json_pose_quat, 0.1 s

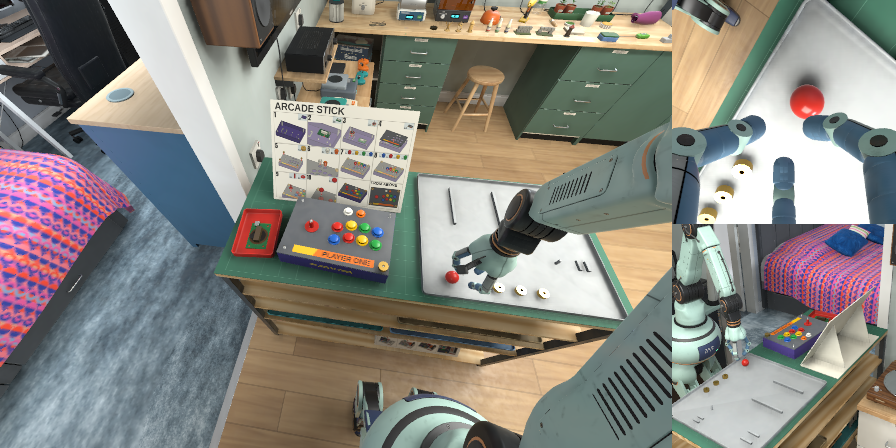R 341 -78 73, 0 1 -100, 100 6 0, 34, tips 0 -25 146, 22 13 146, -22 13 146. Base. Camera 43 219 673, 56 7 -83, 13 -99 0
{"arm": {"position": [0.341, -0.078, 0.073], "rotation": [0.002, -0.686, -0.727, -0.005], "gripper": 0.034, "thumb": [0.000, -0.025, 0.146], "index": [0.022, 0.013, 0.146], "middle": [-0.022, 0.013, 0.146]}, "base": [0.000, 0.000, 0.000]}

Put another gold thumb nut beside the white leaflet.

{"arm": {"position": [0.342, -0.129, 0.065], "rotation": [-0.002, -0.607, -0.795, -0.001], "middle": [-0.022, 0.012, 0.146]}}
